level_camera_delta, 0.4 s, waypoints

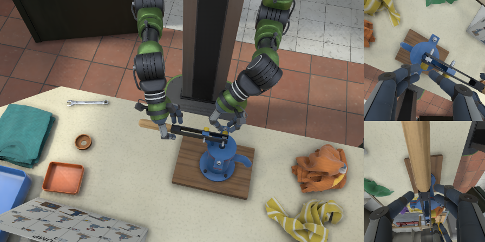R -16 1009 498, 36 93 -9, 23 1 97, 40, tips 0 -29 146, 12 28 147, -12 28 147. L 144 987 492, -5 98 -21, -98 -9 -17, 16, tips 0 17 144, 12 -16 146, -12 -16 146. Camera 1277, 1 89 46, 100 -1 0

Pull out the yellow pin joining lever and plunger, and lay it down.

R500502500500500500490t500505500i500495500m500495500 L500501500500500500503t500502501i500499500m500499500
